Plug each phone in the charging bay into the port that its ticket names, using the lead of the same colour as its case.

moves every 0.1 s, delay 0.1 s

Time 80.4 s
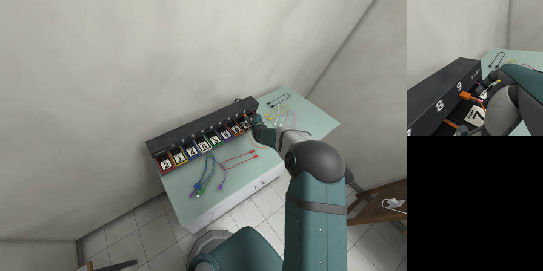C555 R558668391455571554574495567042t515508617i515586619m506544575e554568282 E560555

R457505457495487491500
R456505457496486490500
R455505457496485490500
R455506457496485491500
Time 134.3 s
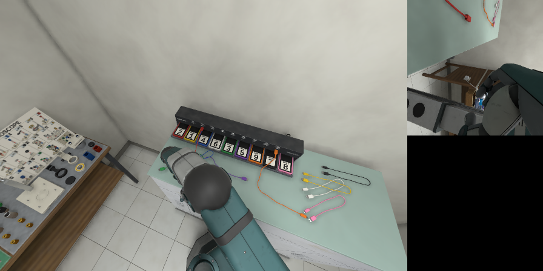C555 R487678284488566426599500484019t516523606i517570607m506544575e502578273 E560555

B494500459
R501500500 B493500450
B491500442
B490501435
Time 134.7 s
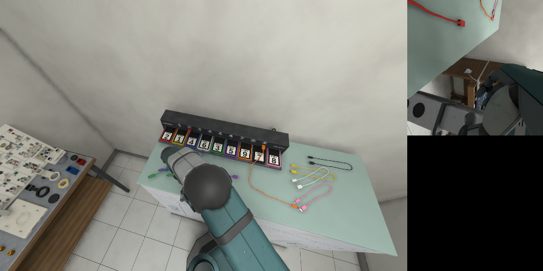C555 R487678284488566426599500484019t516523606i517570607m506544575e502578273 E560555

B489501428
R501500500 B489501424
B488501421
B488501419
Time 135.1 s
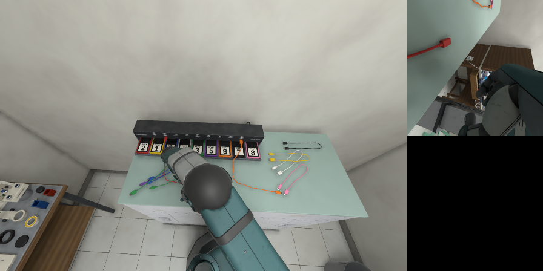C555 R488678284487566426599500483019t516523606i517570607m506544575e502578273 E560555

B488501418
B488501419
B488501422
B489501425
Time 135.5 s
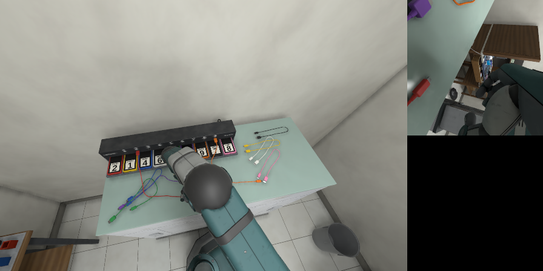C555 R488678284487566426599500483019t516523606i517570607m506544575e502578273 E560555

B490501430
B491501437
B492501445
B493501453
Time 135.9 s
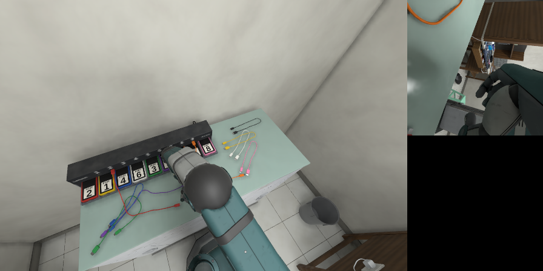C555 R488678284487566426599500483019t516523606i517570607m506544575e502578273 E560555

B494500462
B496500472
R499499499 B497500482
hold
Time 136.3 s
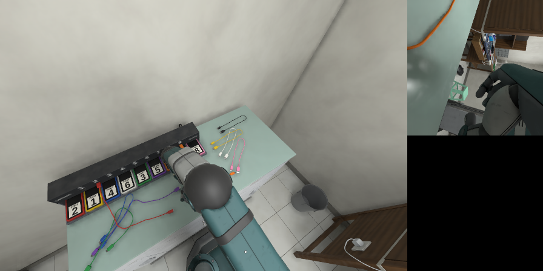C555 R488678284488566426599500484019t516523606i517570607m506544575e502578273 E560555

R499500499 B495500498
B488500500
B478500500
B469500501
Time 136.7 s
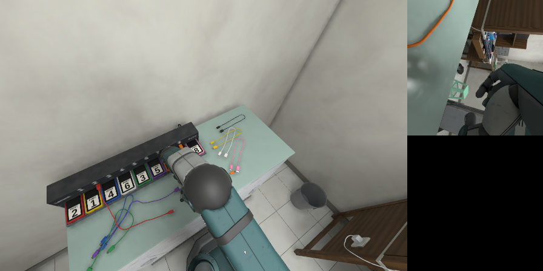C555 R487678284488566426599500484019t516523606i517570607m506544575e502578273 E560555

B460500501
B453500501
B446500500
B440500500
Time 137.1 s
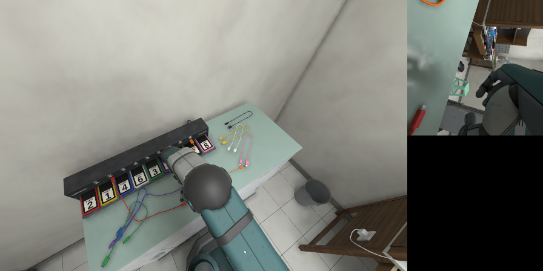C555 R487678284488566426599500484019t516523606i517570607m506544575e502578273 E560555

B435500499
B432500499
B430500499
B429500499
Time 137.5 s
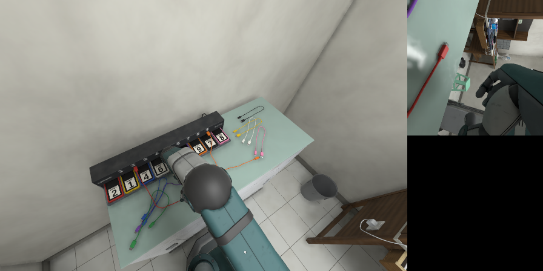C555 R487678284488566426599500484019t516523606i517570607m506544575e502578273 E560555

B429500499
B430500499
B433500499
B436500498
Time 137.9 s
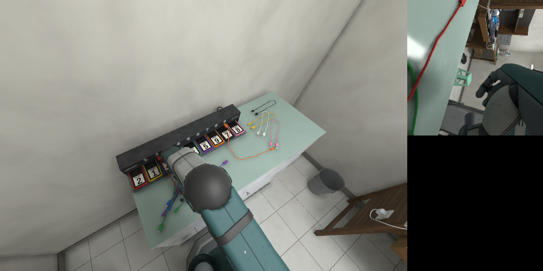C555 R488678284488566426599500484019t516523606i517570607m506544575e503578273 E560555

B441500499
B448500499
B456500499
B464500499
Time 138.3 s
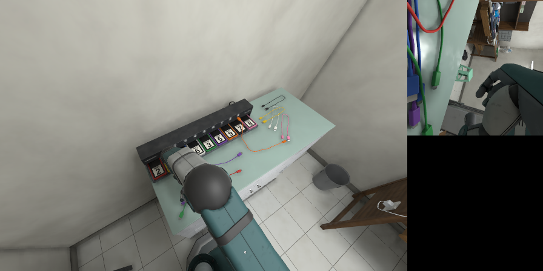C555 R488678284488566426599500484019t516523606i517570607m506544575e503578273 E560555

B472500500
B480500500
B490500500
hold
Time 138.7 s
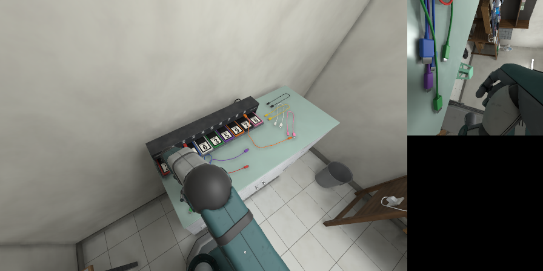C555 R488678284488566426599500484019t516523606i517570607m506544575e503578273 E560555

hold
R518505504500505500500t501501500 B500500500
R530509506500509500500t500503499i500497499m500500498
R524506505t500502500i500499500m500500499
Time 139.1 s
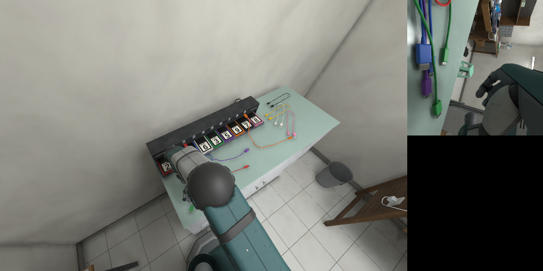C555 R494680286483566427597500477017t517524606i517570607m506544574e507578276 E560555

Rt500504499i500497499m500500498
R499500499500500500500t500499501i500501501m500500501
hold
hold
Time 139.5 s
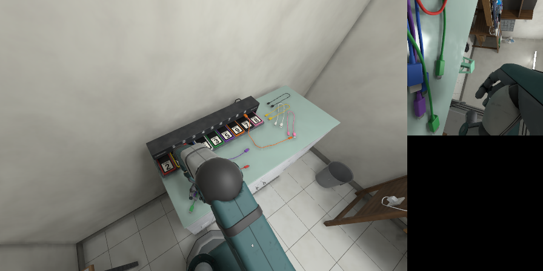C555 R496680286481566427597500476016t517525606i517569607m506544574e508578277 E560555

Rt500499500
B496500502
B487500507
B479500512
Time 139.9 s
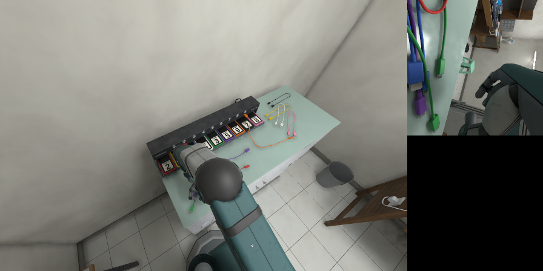C555 R495680286481565427597500476017t517525606i517570608m506544574e507578276 E560555

B480500512
hold
hold
hold
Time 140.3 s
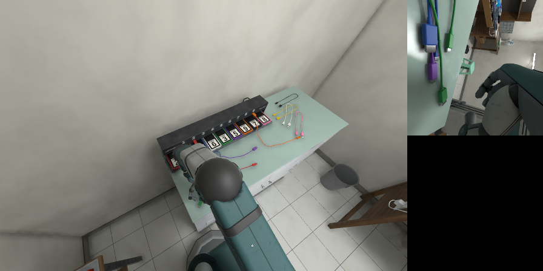C555 R496680286482566427597500476017t517525606i517570608m506544574e508578277 E560555

hold
hold
hold
hold
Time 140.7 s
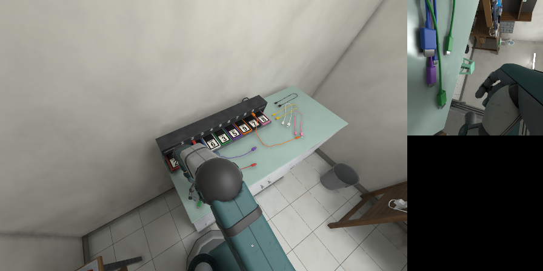C555 R496680286482566427597500476017t517525606i517570608m506544574e508578277 E560555

hold
hold
R499509499
R499519499
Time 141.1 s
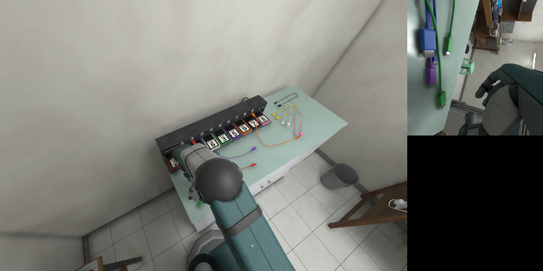C555 R496681286482566427597500476017t517525606i517570608m506544574e508579277 E560555

R499524500500500500500
R499524500
R500520499
R500516499
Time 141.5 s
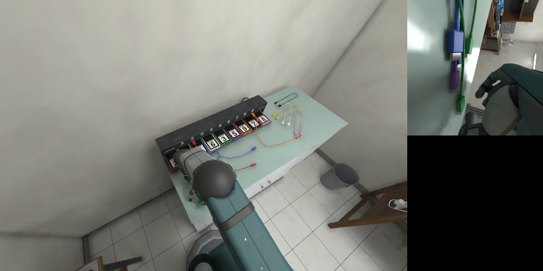C555 R495691286482565426597500476017t517525606i517570608m506544574e506586279 E560555

R500513500499501498500
R500509500498501497500
R499505500499501498500
hold
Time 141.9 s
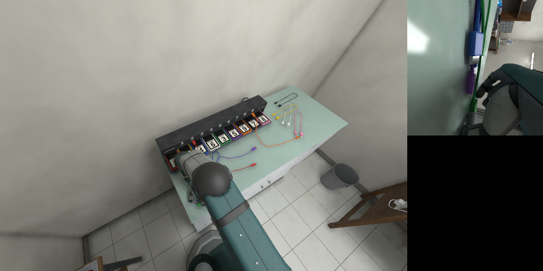C555 R495695286483565425597496475017t515525606i517570608m506544574e505591280 E560555

Rt502504501i500495500
R500502499500500500500
hold
Ri500495500
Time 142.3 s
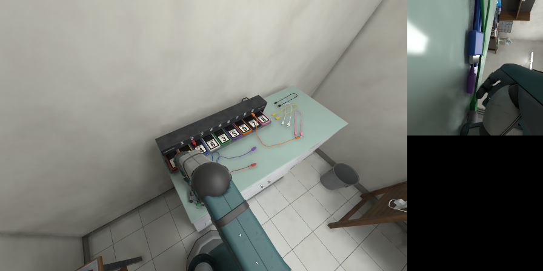C555 R495695286484565426597496475012t515528606i517566608m506544574e505591280 E560555

hold
Rt502502500i500495500
Rt502497500i501495500
Ri501495500
Ri500495500
Ri501495500
hold
Ri501497500
R500503501t501507499i501493497m500500499
Rt502515495i503486492m500500497
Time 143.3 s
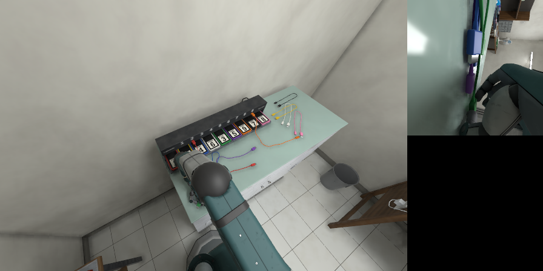C555 R495695286484565426597496475010t517527606i518561608m506544574e505591281 E560555

R500502501t503521491i504481488
R500497501501499502500i503484490m500500497
R501492501502499504500t503519490i502482490m500500497
R501485500t503518490i503483490m500500497
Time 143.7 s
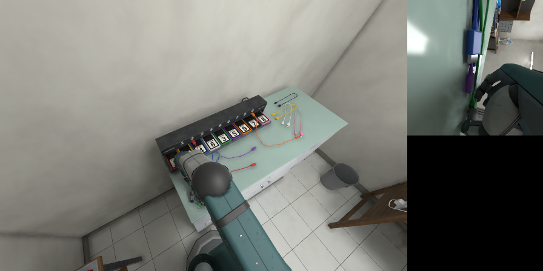C555 R495694286483565426597498476005t517531607i519558607m506544571e505588279 E560555

R501480499t502513492i503486492m500500497
R500479499t501509494i502489494m500500497
R500481500t500507495i502491495m500500497
R500488500m500500497
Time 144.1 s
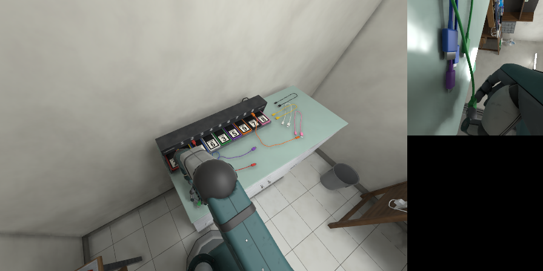C555 R495686286482566427597500476004t518532607i518558608m506544567e507581278 E560555

Rm500500497
hold
hold
R499499501501496509500m500501499
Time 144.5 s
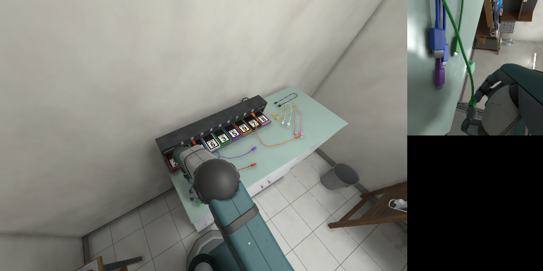C555 R495684286482566427597500476004t518532607i519559608m506544563e507580277 E560555

R498498503502491519500
R498497505504486526500t500508494i501490494
R498497507506482530500
R497496507507478531500
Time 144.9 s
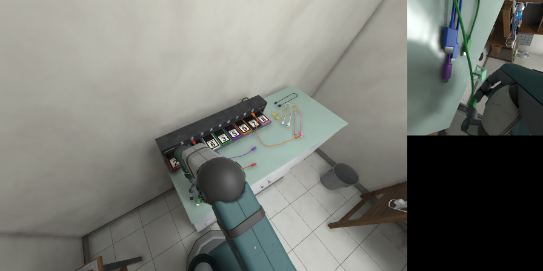C555 R494683287475562426595529491005t518532607i518559608m506545563e511571274 E560555

R496496507508476529500t500510493i502487493
R495496507510474528500t500512492i503486492
R496496507511472526500t501514491i504484490
R496496507512471523500t501516490i504482489
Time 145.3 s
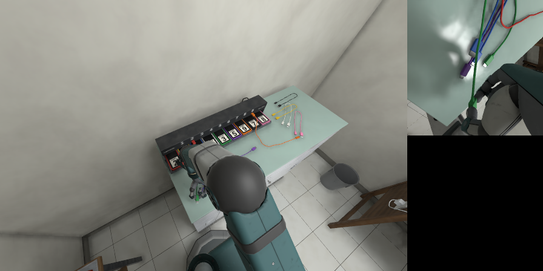C555 R493682291476561424571564529005t518532607i518559608m506545563e515561269 E560555

R496496507513470521500t501518488i504481487
R495496507514469519500
R495496507515468517500
R495496507516467514500
